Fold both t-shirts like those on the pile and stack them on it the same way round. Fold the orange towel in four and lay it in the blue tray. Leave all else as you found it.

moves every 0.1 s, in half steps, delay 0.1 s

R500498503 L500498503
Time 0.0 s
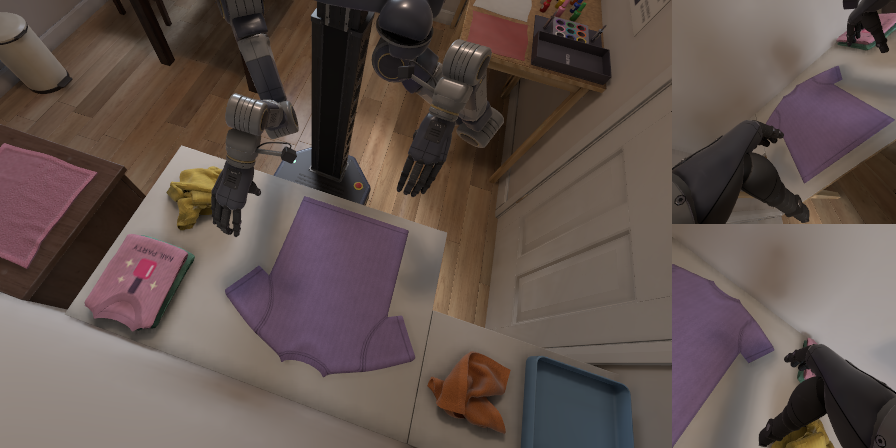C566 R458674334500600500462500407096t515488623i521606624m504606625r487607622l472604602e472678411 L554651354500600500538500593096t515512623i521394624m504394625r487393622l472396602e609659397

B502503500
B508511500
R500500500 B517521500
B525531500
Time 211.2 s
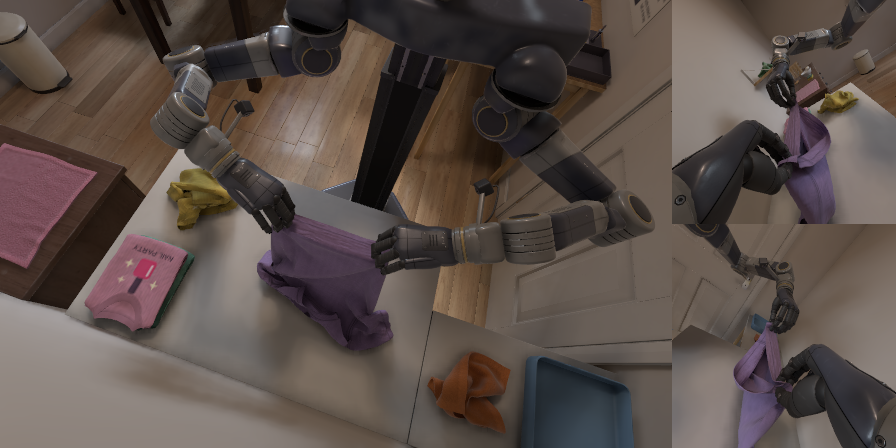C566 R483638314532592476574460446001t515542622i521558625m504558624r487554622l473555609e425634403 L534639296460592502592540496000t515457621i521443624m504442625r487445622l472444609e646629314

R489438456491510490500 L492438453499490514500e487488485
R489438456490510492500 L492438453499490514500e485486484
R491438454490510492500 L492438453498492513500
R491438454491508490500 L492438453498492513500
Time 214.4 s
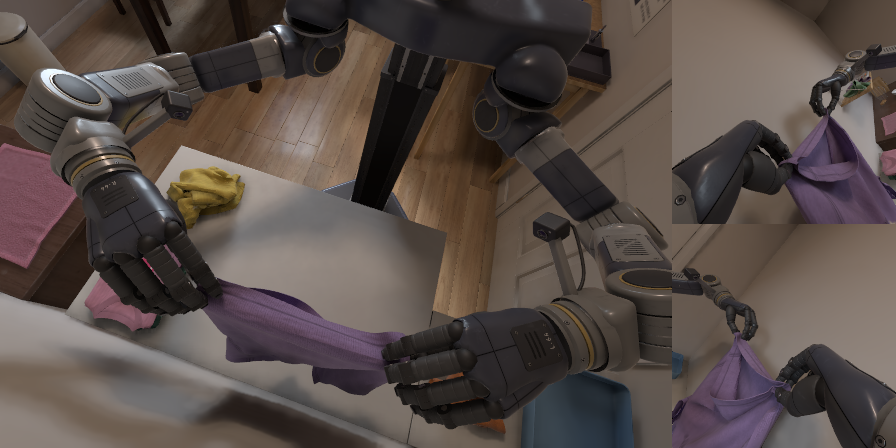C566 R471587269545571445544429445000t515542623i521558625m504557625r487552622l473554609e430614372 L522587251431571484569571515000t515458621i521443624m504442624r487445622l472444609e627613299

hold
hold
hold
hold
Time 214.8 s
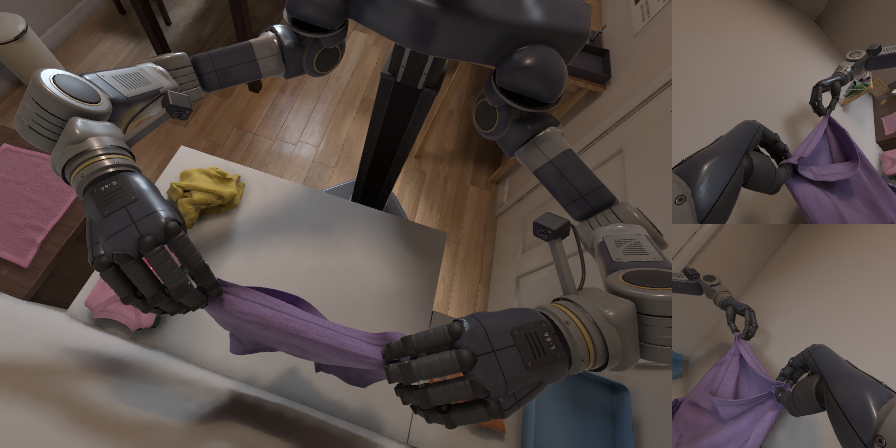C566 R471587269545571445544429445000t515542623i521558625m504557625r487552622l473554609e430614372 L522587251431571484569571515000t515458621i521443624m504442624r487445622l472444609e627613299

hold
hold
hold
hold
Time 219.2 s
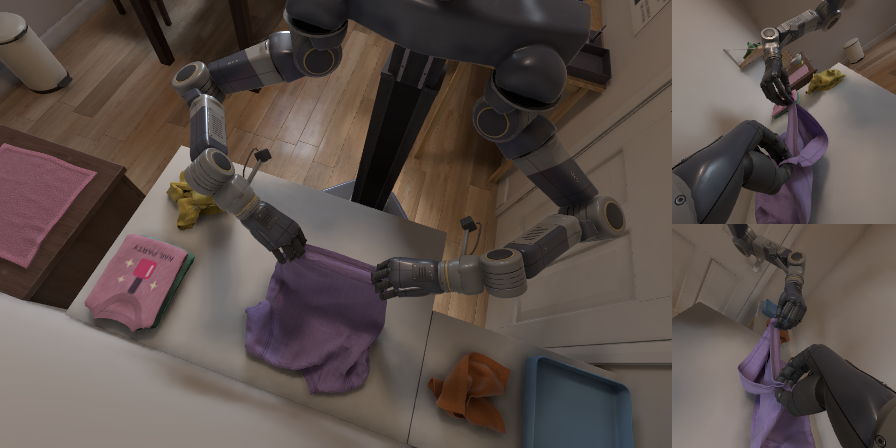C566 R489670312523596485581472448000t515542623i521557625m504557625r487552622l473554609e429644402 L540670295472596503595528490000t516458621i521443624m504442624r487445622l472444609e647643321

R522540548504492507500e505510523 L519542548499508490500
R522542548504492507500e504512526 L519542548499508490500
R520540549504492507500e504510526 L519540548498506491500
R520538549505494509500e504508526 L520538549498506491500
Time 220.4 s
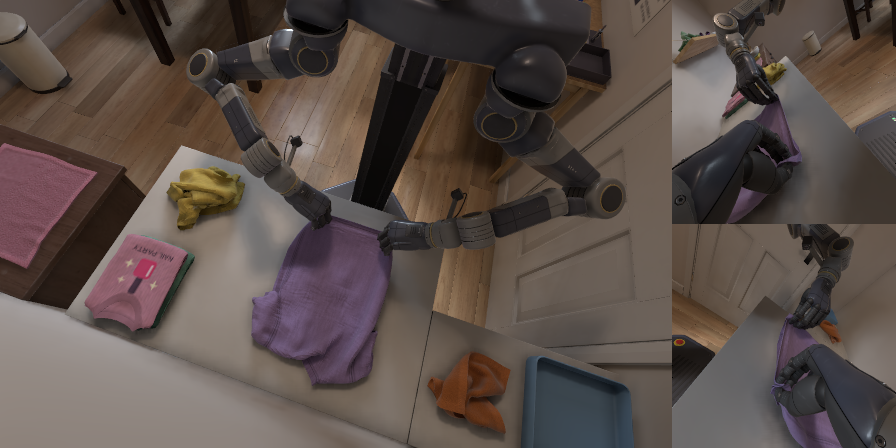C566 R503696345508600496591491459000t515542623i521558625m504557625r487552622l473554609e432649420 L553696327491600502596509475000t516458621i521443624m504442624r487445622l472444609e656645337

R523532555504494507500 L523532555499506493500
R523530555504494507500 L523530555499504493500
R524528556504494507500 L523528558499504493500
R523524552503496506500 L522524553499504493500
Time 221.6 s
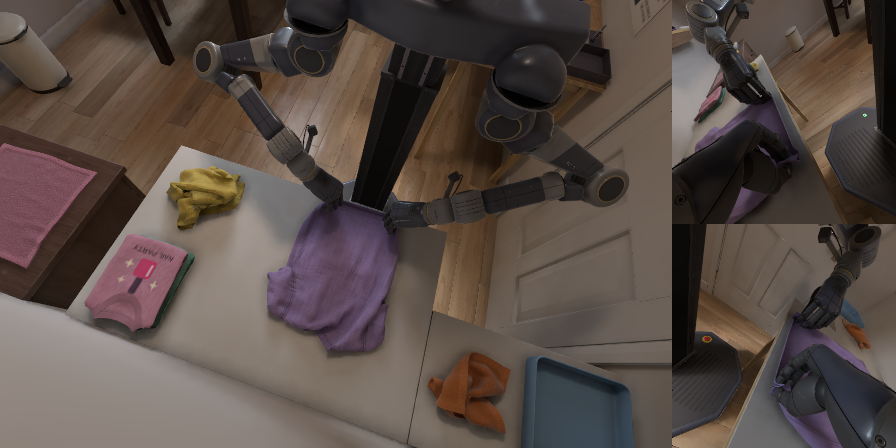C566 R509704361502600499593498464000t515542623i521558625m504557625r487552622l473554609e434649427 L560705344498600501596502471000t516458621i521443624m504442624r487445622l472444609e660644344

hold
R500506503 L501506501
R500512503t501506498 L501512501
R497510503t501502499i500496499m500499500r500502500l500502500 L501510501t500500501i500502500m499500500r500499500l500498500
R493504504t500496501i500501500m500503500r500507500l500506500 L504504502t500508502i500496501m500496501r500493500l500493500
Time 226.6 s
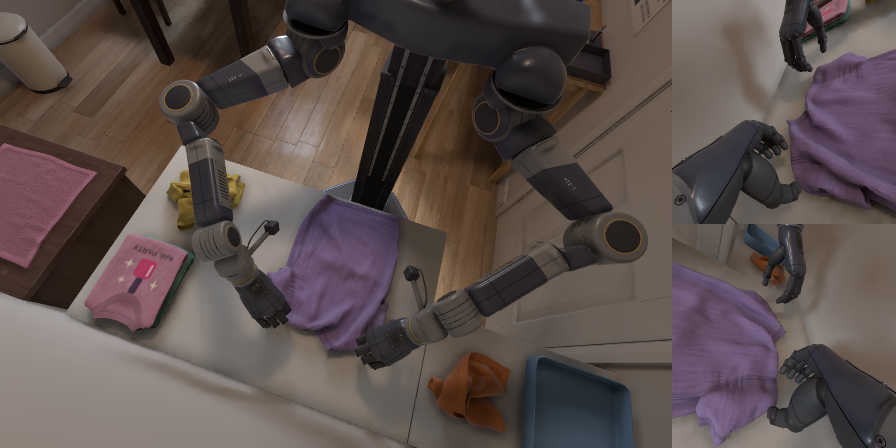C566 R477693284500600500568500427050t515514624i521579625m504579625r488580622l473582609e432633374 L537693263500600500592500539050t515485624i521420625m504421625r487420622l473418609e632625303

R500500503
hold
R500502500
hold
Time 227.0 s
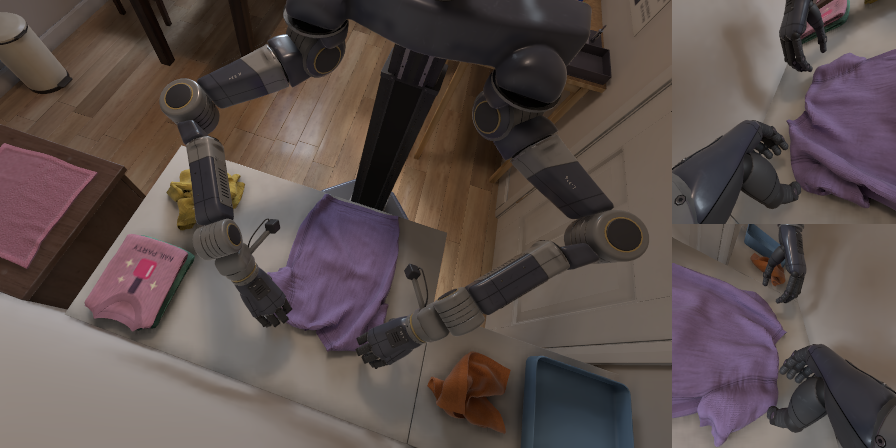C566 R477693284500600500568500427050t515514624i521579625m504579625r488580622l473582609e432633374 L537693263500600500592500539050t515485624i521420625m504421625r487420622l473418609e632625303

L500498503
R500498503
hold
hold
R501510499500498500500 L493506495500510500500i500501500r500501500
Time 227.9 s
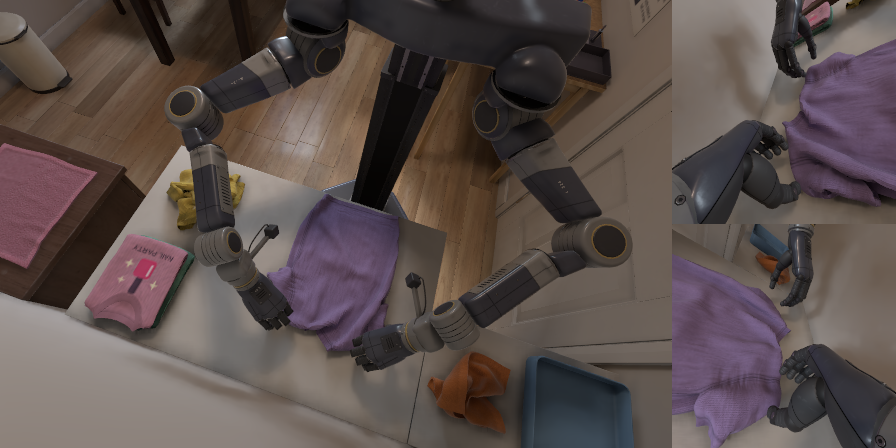C566 R477699283500600500572500430049t515515624i521578625m504579625r488579622l473582609e434637373 L535698261500600500597500524049t515485624i521421625m504421625r487421622l473419609e628631302

R503524500500494500500 L497526500499516501500
R501524501500496500500 L500528500
R499526501e507510493 L501528501500502500500e489514499
R501526501 L500528503e487512498
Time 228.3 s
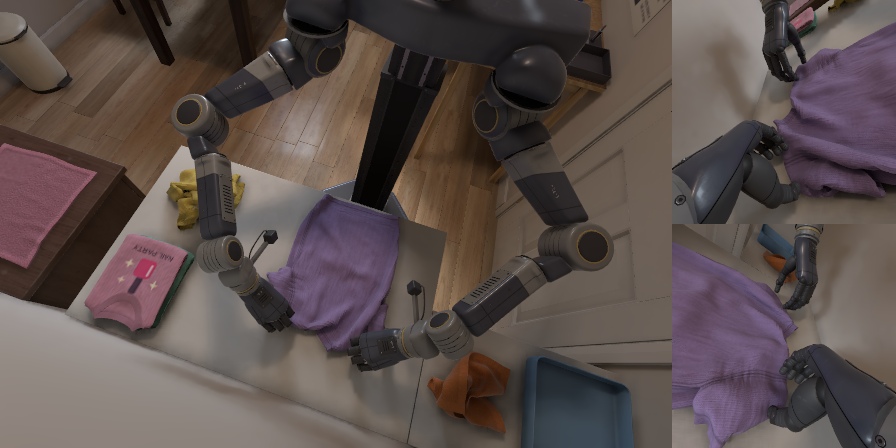C566 R477704283500600500574500433048t515515624i521578625m504578625r488579622l473581609e436640371 L535704261500600500599500517049t515485624i521422625m504422625r487421622l473419609e626636302

R501524501 L499526501e490514501
R500514503 L501516501
L501504501
hold
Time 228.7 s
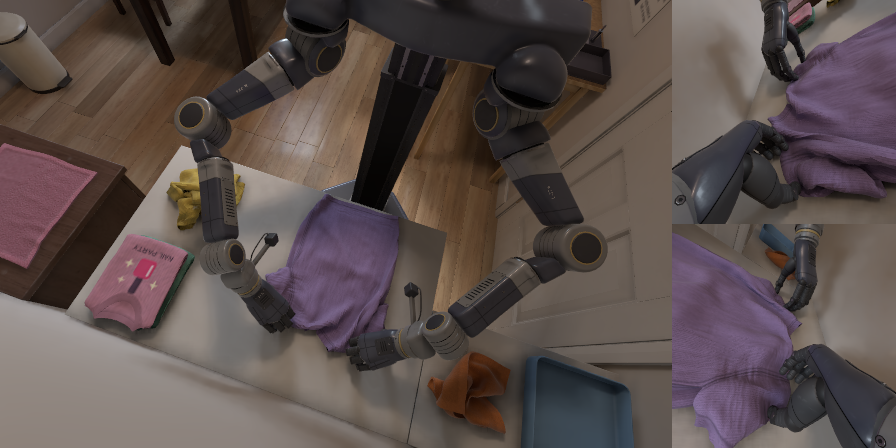C566 R477707283500600500574500433048t515515624i521578625m504578625r488579622l473581609e437641371 L535707261499600500598501517048t515485624i521422625m504422625r487421622l473419609e625638302

hold
Lt500499500
Rt500502500i500499500r500494500l500495500 Lt500498500i500501500r500505500l500506500
Rt500506500i500497500m500499500l500494500 Lt500494500i500503500m500501500r500506500
Rt501511499i500494500m500498500 Lt500490499i500505500m500503500
Rt501512498i500493499m500497499r500498500l500498500 Lt501489498i500506499m500504499r500503500l500502500
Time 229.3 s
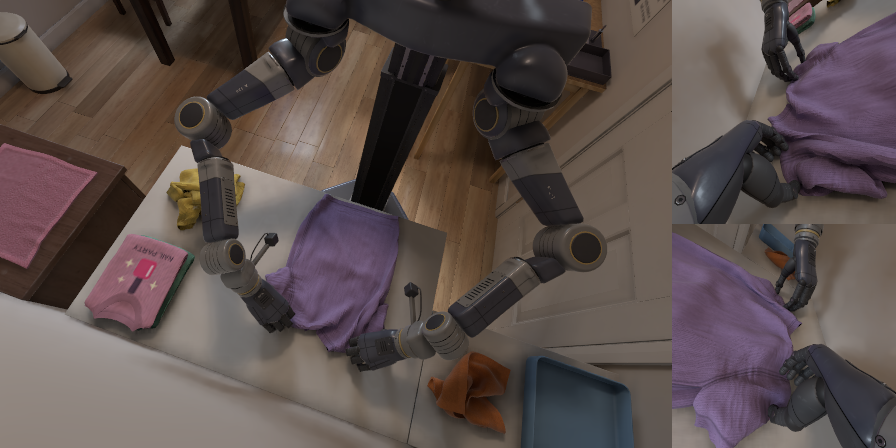C566 R477707283500600500574500433042t515520624i521576625m504577625r488574622l473576609e437641371 L534707261499600500598501517042t515480624i521423625m504423625r488426622l473424609e625638302

Rt501510498i500493499m500496500r500497500l500497500 Lt501490498i500507499m500504499r500503500l500503500
Rt500505499m500496500r500496500l500496500 Lm500504500r500503500l500504500
Rt500504500i500495500m500496501r500496500l500496500 Lt500496500i500505500m500503500r500503500
Ri500496500m500497500r500497500 Lt500497500i500504500m500503500r500503500l500503500
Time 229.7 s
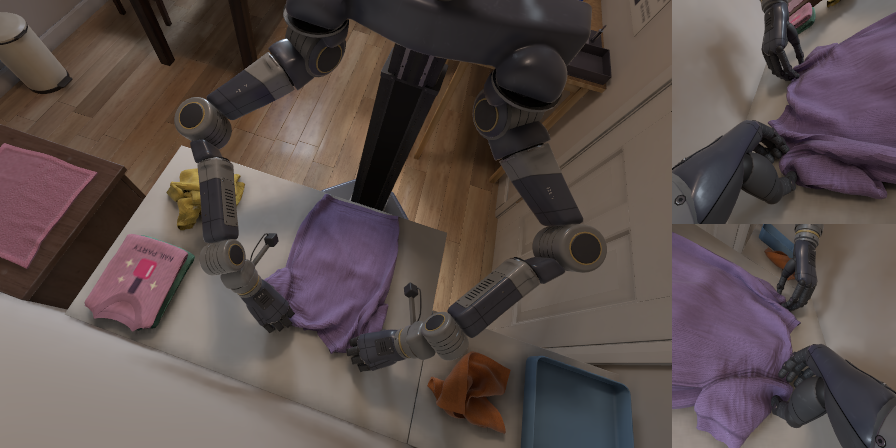C566 R477707282500600500574500433027t516529623i521571625m504572624r488570622l473572609e437641371 L534707261499600500598501517027t516471622i521429624m504428624r488430622l473428609e625638302

Rt500504500i500495500m500497500r500497500l500497500 Lt500497500i500504500m500503500r500503500l500503500
Rm500497500r500497500l500497500 Lt500497500i500504500m500503500r500503500l500503500
Rt500504499i500495499m500497500r500497500l500496500 Lt500497500i500504500m500503500r500503500l500503500
Rm500497500r500497500 Lt500496500i500505500m500503500r500503500l500503500
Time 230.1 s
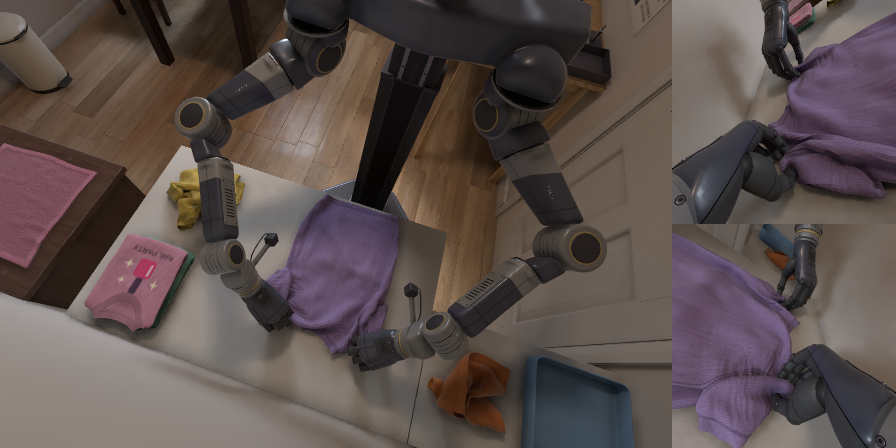C566 R477707282500600500574500433019t516533623i521567625m504568624r488566622l473568609e437641371 L534707261499600500598501517020t516467622i521433625m504432624r488434622l473432609e625638302

Rt500504499i500496499r500497500l500497500 Lr500503500l500503500
Rm500498500 Lt500496499i500505499m500503500r500503500l500503500
Ri500497500 Lm500503500r500503500l500503500
Rt500502500m500499500r500499500l500499500 Lt500497499i500504499l500503500
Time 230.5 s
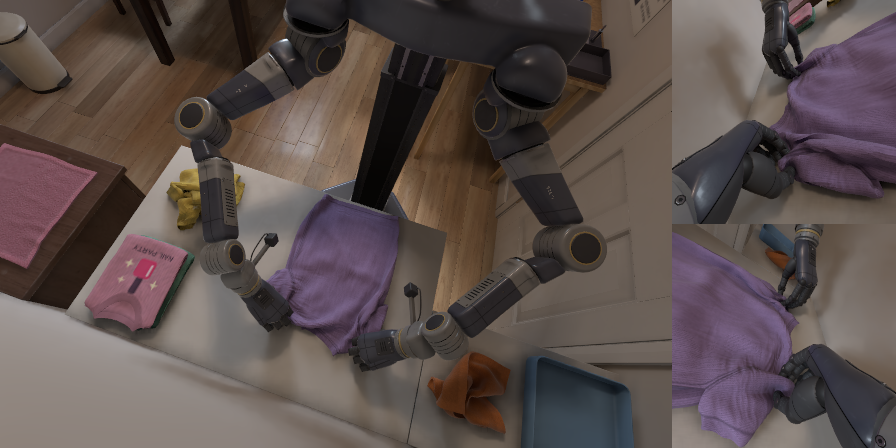C566 R477707282500600500574500433013t516536622i521563624m504565624r488563622l473565609e437641371 L534707261499600500598501517012t516463622i521437624m504436624r488438622l472436609e625638302

Ri500497500r500499500 Lm500502500r500502500
Rt500502500m500499501r500498500l500498500
Rt500503500i500497500m500498501 Lt499498500i500502500r500502500l500501500
Rr500498500l499498500 Li500502500m500501500
Rt500503499i500497499m500498500r500498500l499498500 Li500502500l500501500
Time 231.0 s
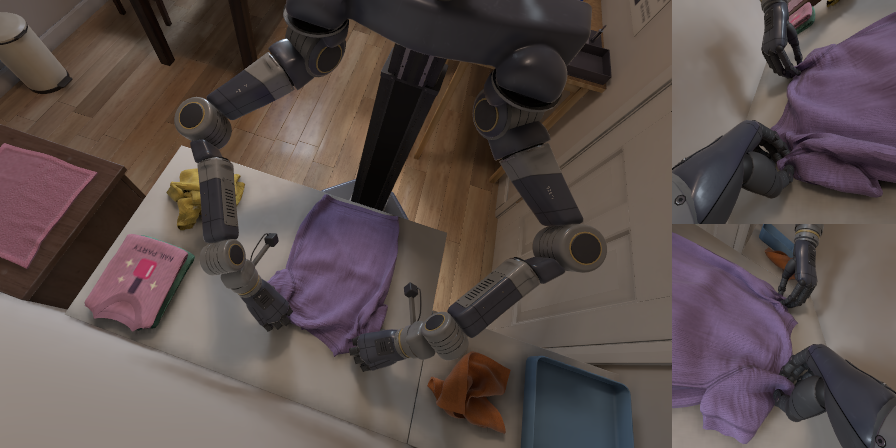C566 R477707282500600500574500433008t516539622i521561624m504563624r488561622l473563609e437641371 L534707261499600500598501517007t516461622i521440624m504438624r488441622l472438609e625638302

Rt500503499i499496499m500498500r500497500l500497500 Lt500498500i500503500m500501500r500501500l500502500
Lm500501500r500501500
Lt500497499m500502500r500502500
Rm500499500 Li500503499l500501500
Rt500502500 Lt500497499l500501500
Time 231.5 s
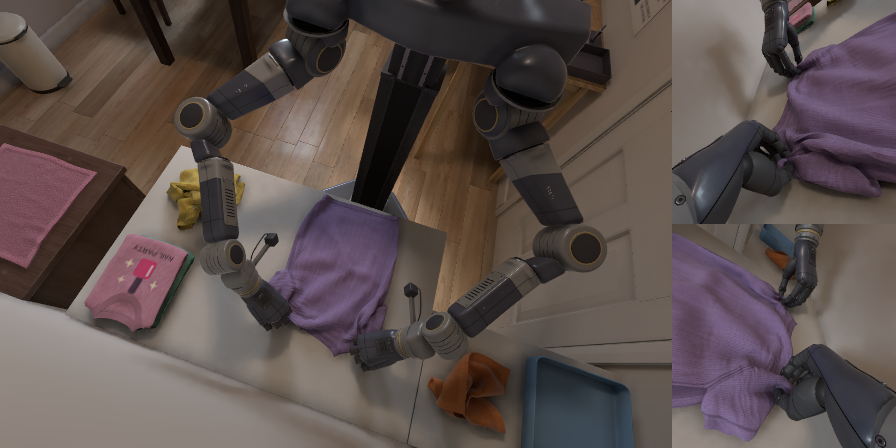C566 R477707283500600500574500433004t516540622i520559624m504560624r488558622l473560609e437641371 L534707261499600500598501517004t516460622i521441624m504440624r488443622l472441609e625638302

Lm500501500r500501500l500501500
Ri500497500r500499500l500499500
Rt500503499m500499500
Rl500499500
Rt500504499i500496499m500498500r500499500l500499500
Lm500501500
Rr500499500l500499500
Lt500497499i499503500l500501500
R498500504r500499500 L503498503500502500500
R498484507499498499500t500504499 L503480506499506501500r500501500
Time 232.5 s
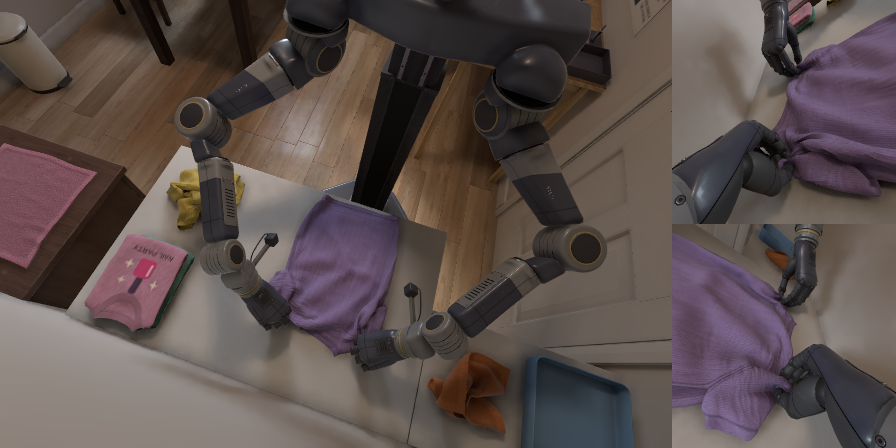C566 R477707283500600500574500433003t516541622i521558624m504559624r488556622l473558609e437641371 L534707261499600500599501517004t516460622i521442625m504441624r488444622l472442609e625638302

R498464510496496496500i500496499m500499500l500499500 L504462510498508504500t500496499i500504499m500501500
R499452511495496494500 L505450512498508507500
R499450514495496494500m500498500r500499500 L505450514500510508500l500501500
R499450514495494494500t500505499i500495499e487488515 L504452516500510508500t500495499m500502500r500501500e515490505
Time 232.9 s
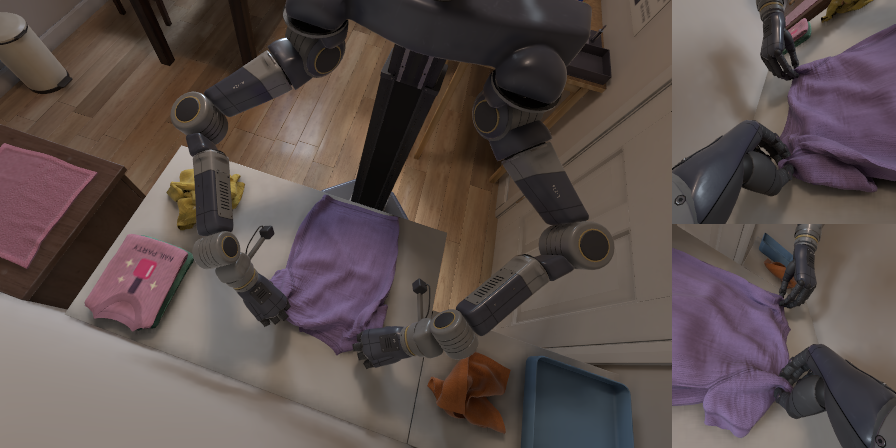C566 R477698284504600497576495435002t516541622i521558625m504558624r488555622l473557609e434640375 L535698263495600499599505510003t516460622i521443625m504441624r488444622l472442609e629637304

R499454514493494493500e488488516 L505452514501508510500e517490506
R501454516493496493500m500498499r500499500l500499500 L506454516501508510500i500504499e519494509
R499454517493496493500t500506498i500494498m500497499l500498500 L506454519499510511500r500501500l500501500
R499456520495496491500r500499500 L507456523499510511500t500495498m500502499
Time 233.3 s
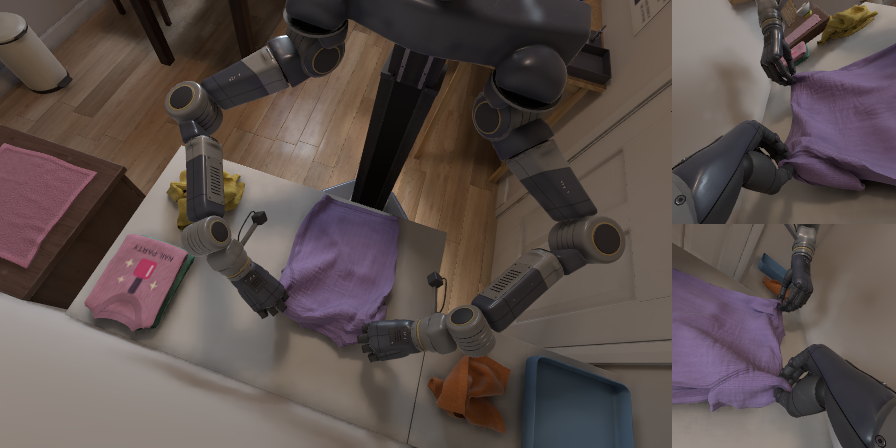C566 R477688287509599492578488438002t517541623i521558625m504558624r488554622l473556609e431638380 L536688266487599500599513503002t516460622i521442625m504442625r488445622l472443609e633635306

R500456521495496491500 L507456523500508508500i500505498r500501500l500501500
R500456521493496493500r500499500 L507458523500508508500
R501458518493496493500 L507460523500508508500
R501474513 L506476516501506507500e507498505
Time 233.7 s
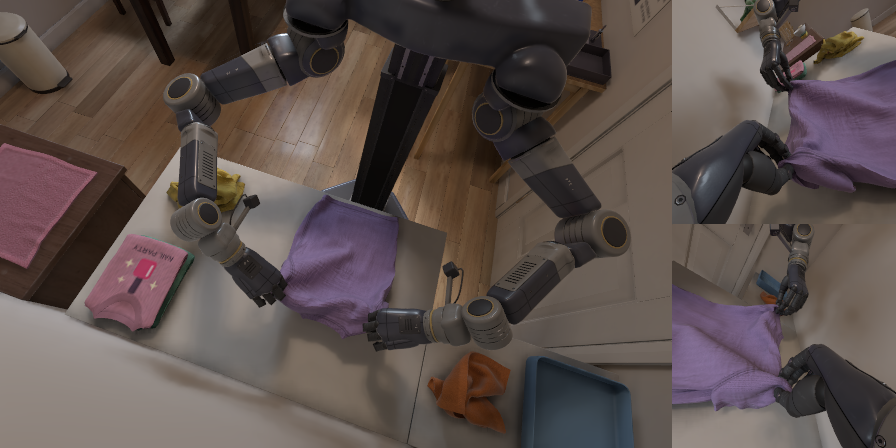C566 R477679291516598488579480442001t517541623i521558625m504557625r488553622l473555609e429638385 L537679271480598500598520497002t516460622i521443625m504442625r488446622l472444609e638635309

L503492506
hold
hold
hold
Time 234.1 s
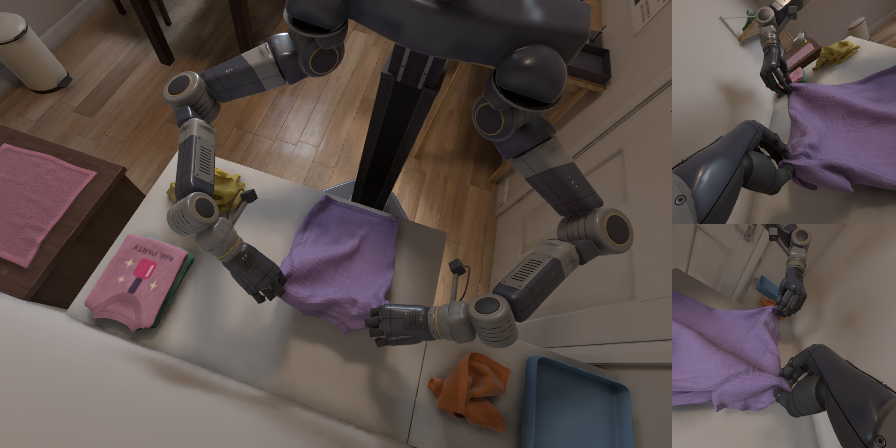C566 R477678292516598488579479442001t517541623i521558625m504557625r488553622l473555609e429638386 L537678271479598501598521496002t516460622i521443625m504442625r488446622l472444609e638635309

L500498503
R501498504
R501498504 L500498503
R503498503 L500498503
hold
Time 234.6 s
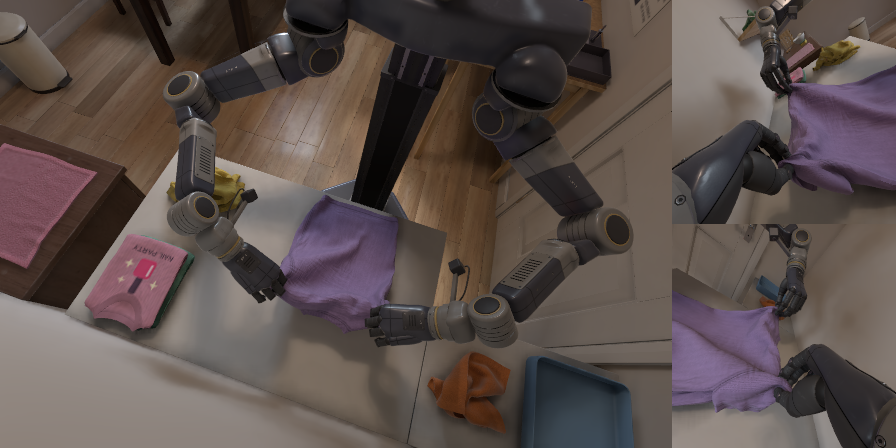C566 R477678292516598488579479442001t517541623i521558625m504557625r488553622l473555609e429638386 L537678272479598501598521496002t516460622i521443625m504442625r488446622l472444609e638635309

hold
R500498503
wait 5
R505470517499494496500e494486505 L508470517500504503500
R510442534497488494500 L515442535501510504500
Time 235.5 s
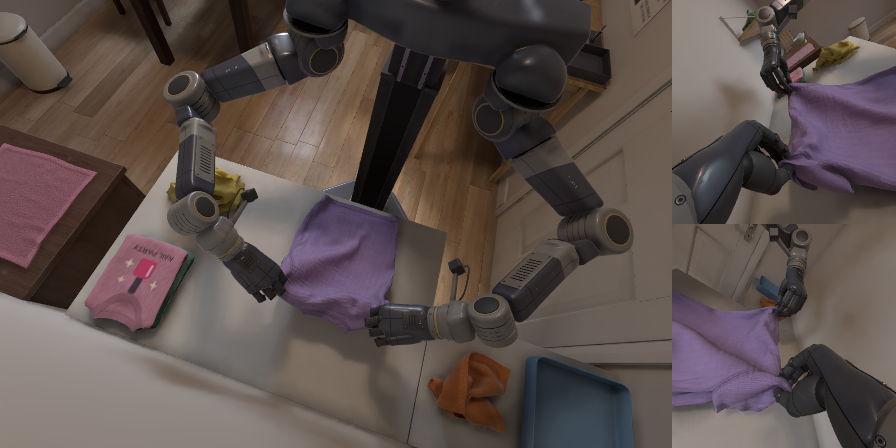C566 R478677292517598488579479442001t517541623i521558625m504557625r488553622l473555609e429637387 L537677272479598501598521496002t516460622i521443625m504442625r488446622l472444609e639634310

R509430543496486496500 L519430542501512507500
R511430544497488494500 L518430543501512507500
R512432543498488491500e492482518 L518432540501512507500e519482509
R512434543496486493500e491482517 L518436540503512506500e518480511
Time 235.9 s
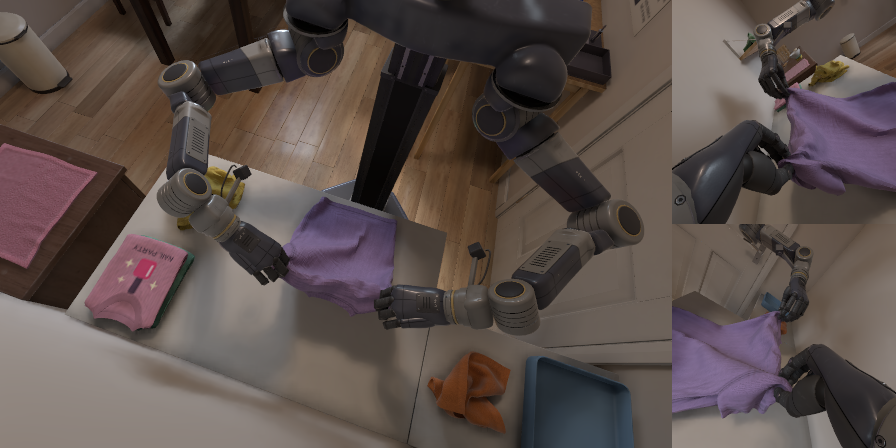C566 R480662301522597487583474451001t517541623i521558625m504557625r488553622l473555609e426633392 L541662281474596503596526487002t516460622i521443625m504442625r488446622l472444609e644631313

R512436543497486494500e492484515 L517436542503512506500e518484511
R514436545497486494500e494486514 L518436543502512509500e516486512
R515436546496488493500e495486515 L519436545502512509500
R513436547498488491500e495488518 L521438546503512506500
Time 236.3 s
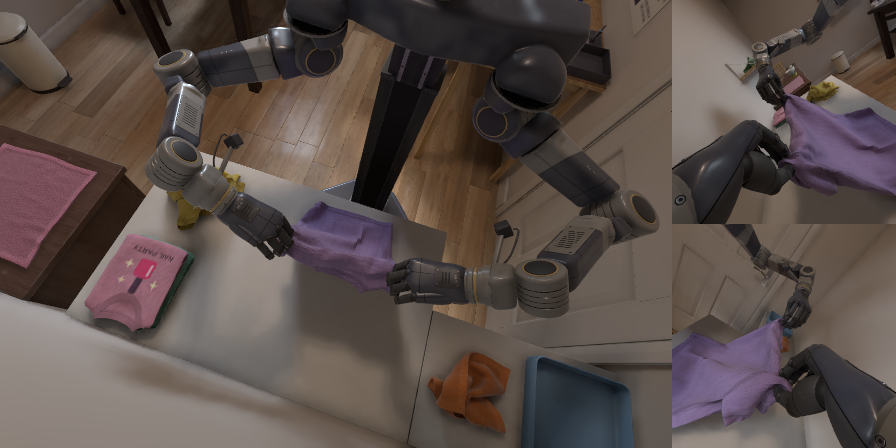C566 R483648310528595487586469460001t517541623i521558625m504557625r488553622l473555609e425630396 L544648290469595507593532479002t516460622i521443625m504442625r488446622l472444609e648627316

R513440547499486493500e495488515 L521440546503510506500
R515440549497486494500e497488511 L519440548501512507500
R518440549497486494500e497488508 L520440549501514507500
R518440549499486493500e497484506 L520440549503514506500
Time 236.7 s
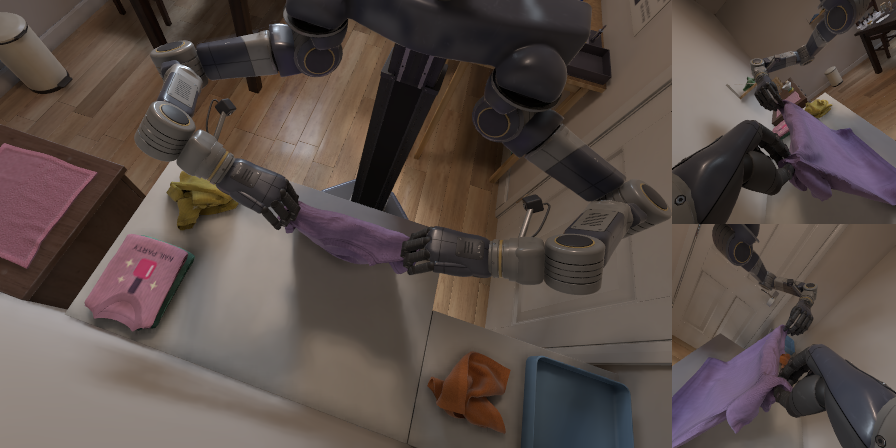C566 R486635321534593488588464469001t517541623i521558625m504557625r488553622l473555609e424627399 L548635300465593510589536472002t516460622i521443625m504442625r488446622l472444609e652624319

R516438547500484494500e496478504 L519440548504514504500
R515438546499484496500 L518438546503514503500
R516438545499486496500 L518438546503514503500
R518438546502486496500 L518438546503516503500
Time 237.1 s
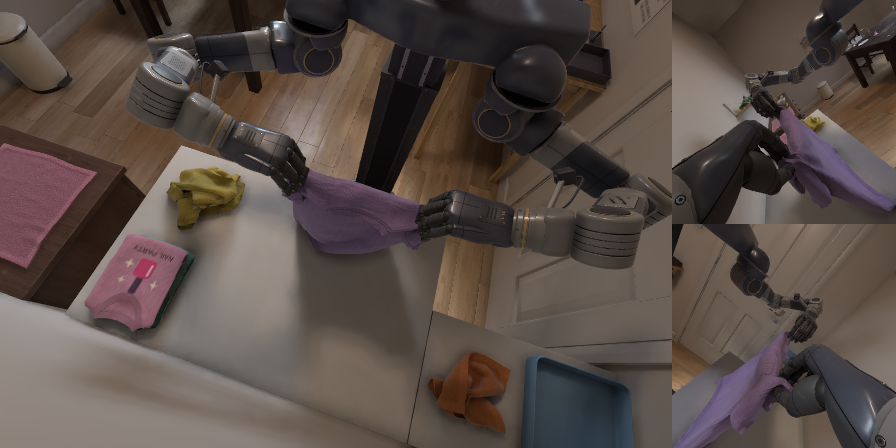C566 R490621331539592491590460480001t517541623i521558625m504557624r488553622l473555609e423622400 L552622310464592515584540463002t516460622i521443625m504442625r488446622l472444609e652621319

R518440549502484496500e499474496 L518438546503516503500e489496485
R518440549500484494500e501486489 L518440549503514503500e482502481
R519442550499486496500e502500479 L519442550504514504500e477510478
R522446553499486496500e502500479 L519446553504516504500e469516472
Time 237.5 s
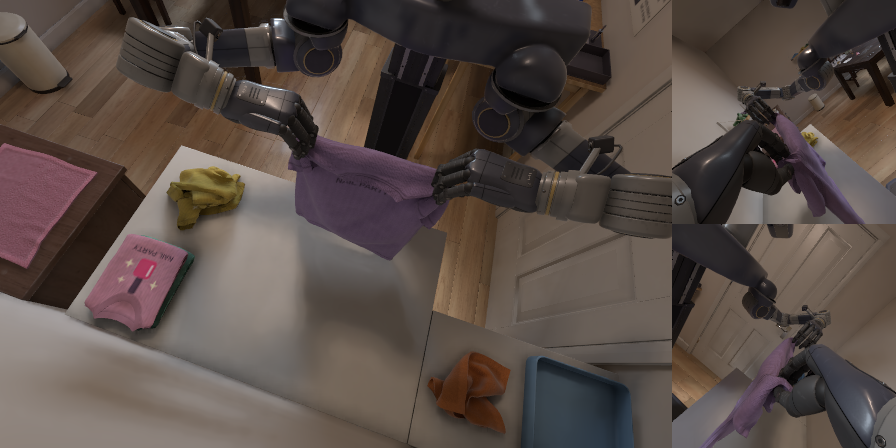C566 R493608341542590495590457490001t517541623i521558625m504557624r488553622l473555609e423619398 L556608321463591521579542455002t516460622i521443625m504442624r488446622l472444609e649621316

R523452558502484496500e504506475 L523452558503518503500e469512472
R521458562502482496500e504508478 L524458562503518503500e471512475
R524470568500482494500e504512483 L527470568503516503500e475516482
R528484572500482497500e505524482 L528482572503516503500e478524485
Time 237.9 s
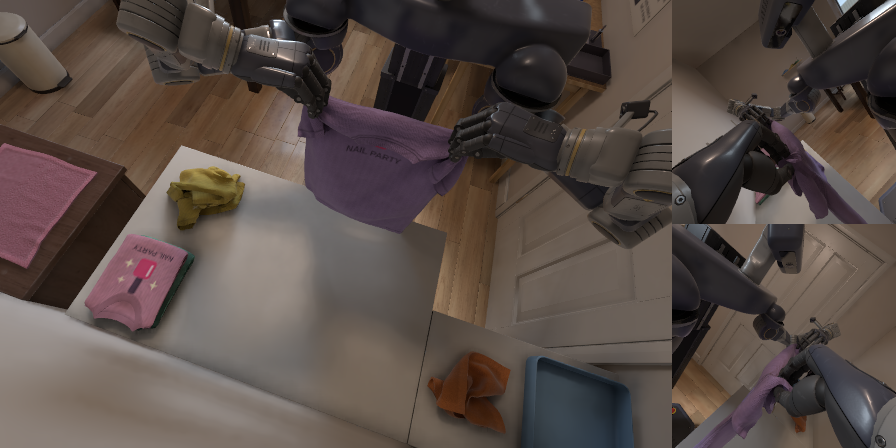C566 R498598354545589501589455501001t517541623i521558625m504557624r488553622l473555609e424621394 L561598333464589527571545446002t516460622i521443625m504442624r488446622l472444609e644624311

R529498574500486500500 L528498572500514500500e482524489
R528510572498490504500 L528510572497512497500e490518495
R527520571500492506500e504526499 L528520572496510496500e487522495
R525524566501492504500e508534488 L525524566496508496500e489524497
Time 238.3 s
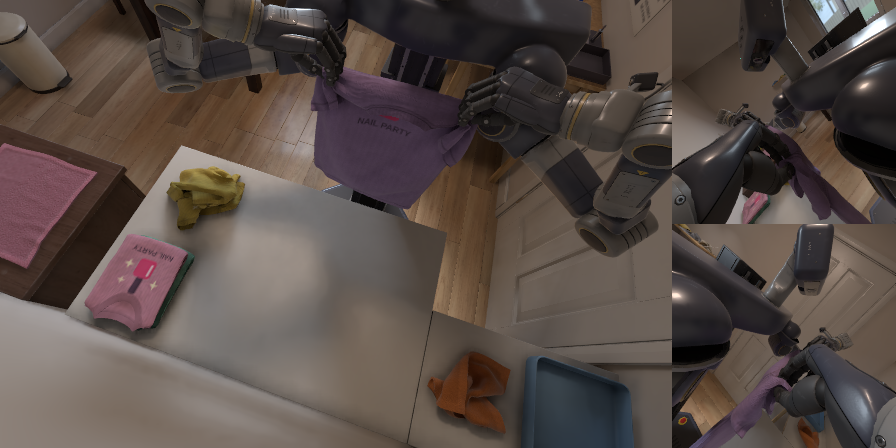C566 R504599370544590504589456510001t517541623i521558625m504557624r488553622l473555609e424625394 L567599349467590529566544439002t516460622i521443625m504442624r488446622l472444609e641628309

R515516540e505520493 L517518539e493518501
R505506514501498501500 L506506513
hold
R500500500
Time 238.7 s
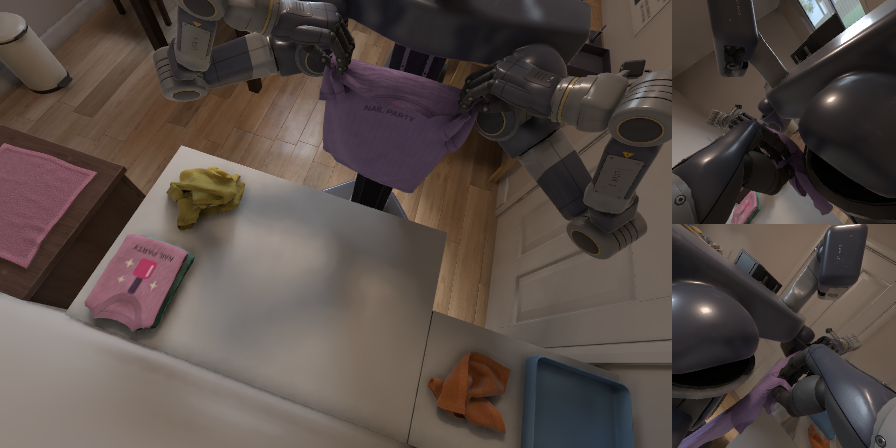C566 R506602377542591506590458512001t517541623i521558625m504557624r488553622l473555609e425628393 L570602356469591529565542437002t516460622i521443625m504442624r488446622l472444609e640630309

hold
hold
hold
hold
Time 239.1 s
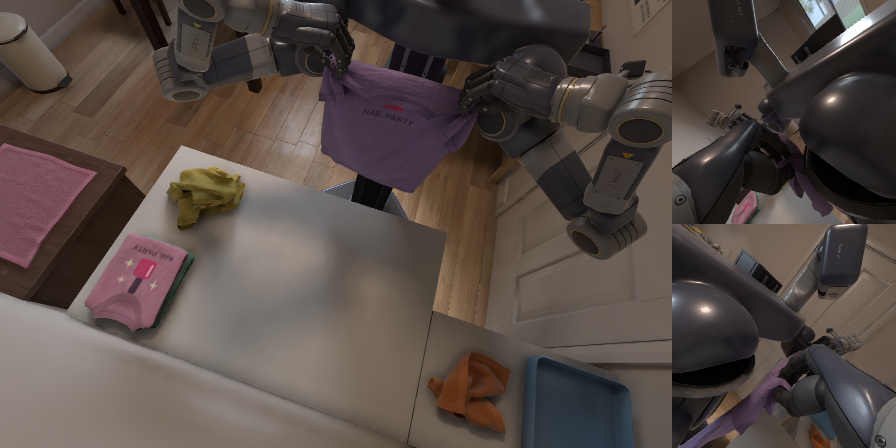C566 R506602377542591506590458512001t517541623i521558625m504557624r488553622l473555609e425628393 L570602356469591529565542437002t516460622i521443625m504442624r488446622l472444609e640630309

hold
hold
hold
hold
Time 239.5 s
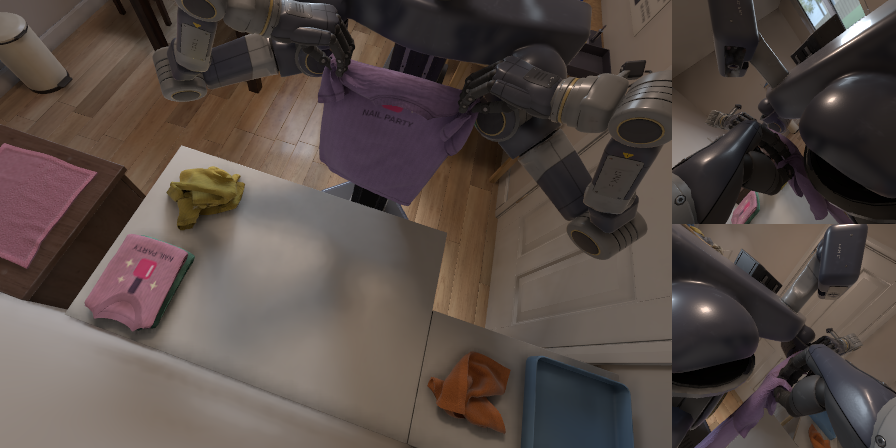C566 R506602377542591506590458512001t517541623i521558625m504557624r488553622l473555609e425628393 L570602356469591529565542437002t516460622i521443625m504442624r488446622l472444609e640630309

hold
hold
hold
hold
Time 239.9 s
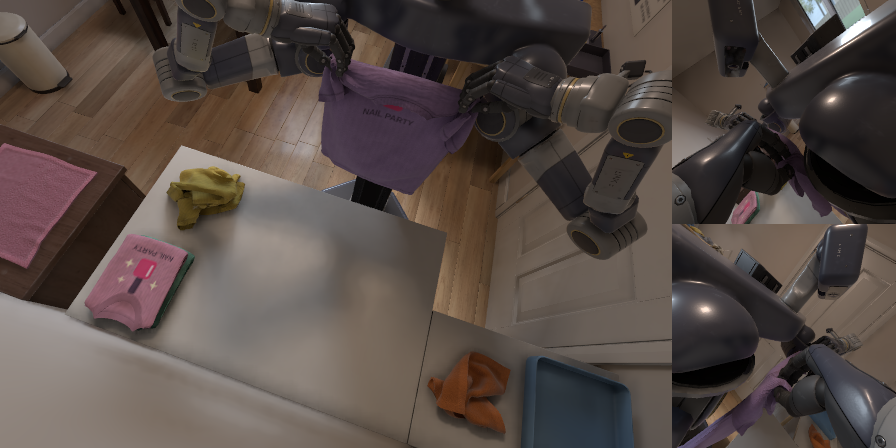C566 R506602377542591506590458512001t517541623i521558625m504557624r488553622l473555609e425628393 L570602356469591529565542437002t516460622i521443625m504442624r488446622l472444609e640630309

hold
hold
hold
hold
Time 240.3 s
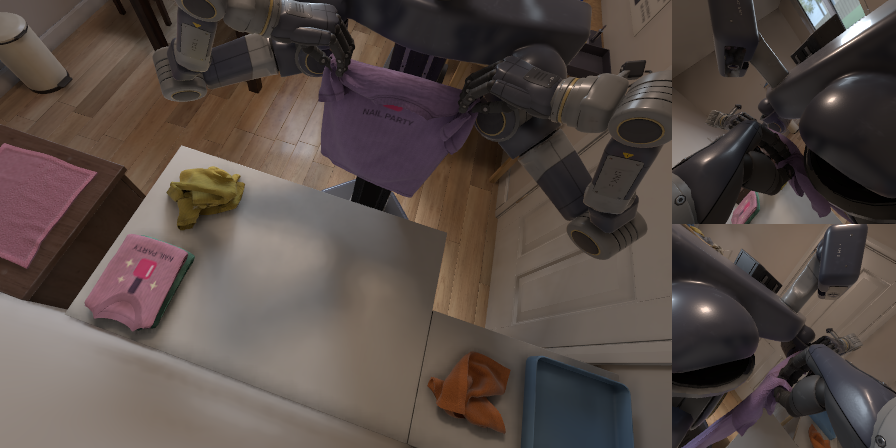C566 R506602377542591506590458512001t517541623i521558625m504557624r488553622l473555609e425628393 L570602356469591529565542437002t516460622i521443625m504442624r488446622l472444609e640630309

hold
hold
hold
hold
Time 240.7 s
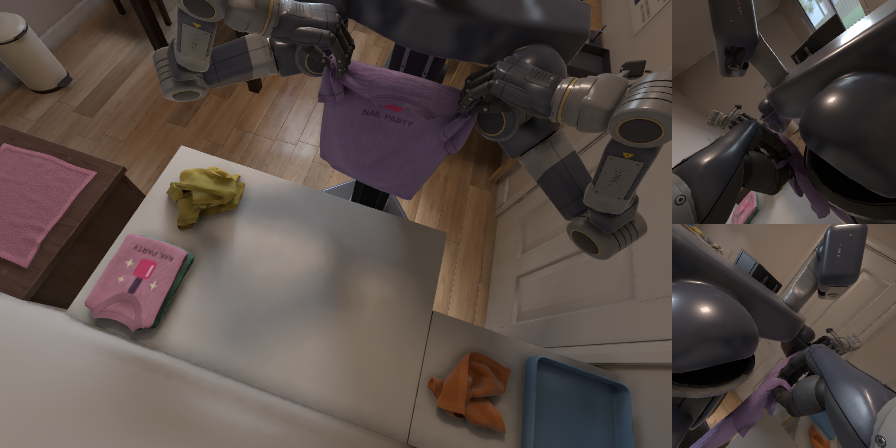C566 R506602377542591506590458512001t517541623i521558625m504557624r488553622l473555609e425628393 L570602356469591529565542437002t516460622i521443625m504442624r488446622l472444609e640630309

hold
hold
hold
hold
